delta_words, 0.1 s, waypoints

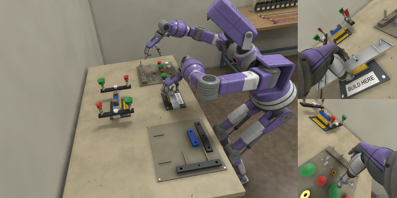R -33 674 1411, 0 100 0, -95 0 -31, 81, tips 15 -12 123, 18 106 124, 4 63 112, -13 69 117. L 65 762 1064, 0 100 0, 99 0 14, 53, tips 14 -13 125, 23 -80 125, 6 -81 125, -10 -40 66. Base. Camera 825, -6 60 80, 100 9 0

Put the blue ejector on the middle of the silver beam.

R right 0 close 9t500500500i498500500m502481463r503470453 L up 1 cw 1t500501500i500499500m500499500r500500500 B500500500
